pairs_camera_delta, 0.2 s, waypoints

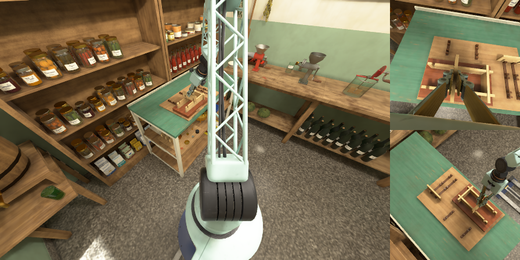R -46 -310 1112, -38 38 84, 60 -60 54, 9. Camera 768, 0 -67 -74

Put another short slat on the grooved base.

position x=+0 y=+4 z=+4 rotation rx=+0.0 ry=+0.1 rz=+0.0 grip=-9
